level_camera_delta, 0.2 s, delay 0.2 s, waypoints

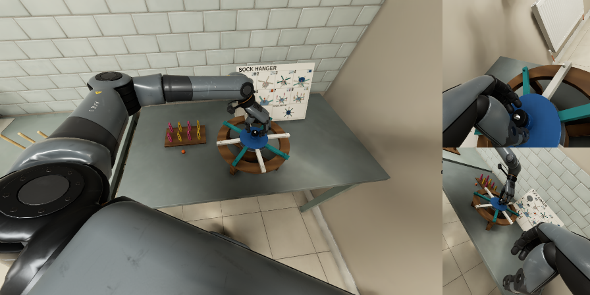R 522 292 130, 0 100 1, -53 0 85, 38, tips 17 20 124, 26 74 124, 6 74 124, -13 40 67. L 147 485 433, -1 100 0, -96 -1 27, 36, tips 17 -20 124, 26 -73 125, 6 -73 125, -13 -40 66. Base. Camera 1445, 0 81 58, 100 0 0

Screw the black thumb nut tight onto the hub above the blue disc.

R501501500500499500501t500499500i500500500m500500500r500500500 L501502499500459499499t501499500i500501500m500500500r500500500 B500500500
